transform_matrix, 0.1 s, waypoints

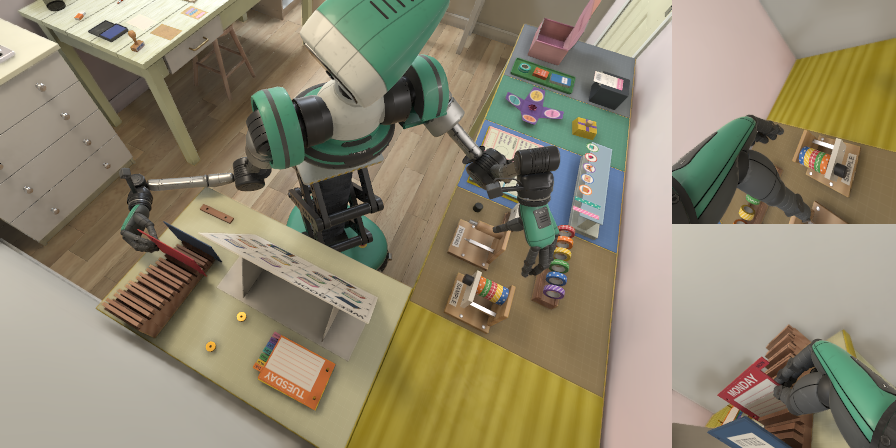R 120 -599 890, 84 54 -1, 54 -84 5, 0, tips 16 41 123, 22 52 126, 6 52 125, -13 51 122, -27 49 109. L 540 203 1055, 0 0 -100, -100 0 0, 96, tips 15 12 123, 21 -106 124, 4 -106 125, -13 -107 122, -28 -104 102. Base. Camera 673 -336 1739, -44 23 -87, 39 92 5
right matrix: -0.017 0.539 0.842 0.120 0.048 -0.841 0.539 -0.599 0.999 0.050 -0.012 0.890; gripper: 0.000; thumb: 0.016 0.041 0.123; index: 0.022 0.052 0.126; middle: 0.006 0.052 0.125; ring: -0.013 0.051 0.122; little: -0.027 0.049 0.109
left matrix: 0.000 -1.000 -0.001 0.540 -1.000 0.000 0.002 0.203 -0.002 0.001 -1.000 1.055; gripper: 0.096; thumb: 0.015 0.012 0.123; index: 0.021 -0.106 0.124; middle: 0.004 -0.106 0.125; ring: -0.013 -0.107 0.122; little: -0.028 -0.104 0.102
base: 0.000 0.000 0.000

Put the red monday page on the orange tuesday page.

right matrix: -0.015 0.540 0.842 0.114 0.046 -0.840 0.540 -0.603 0.999 0.047 -0.012 0.895; thumb: 0.021 0.078 0.100; index: 0.018 0.028 0.113; middle: 0.005 0.041 0.120; ring: -0.012 0.045 0.120; little: -0.028 0.050 0.109
left matrix: 0.000 -1.000 0.000 0.540 -1.000 0.000 0.000 0.203 0.000 0.000 -1.000 1.054
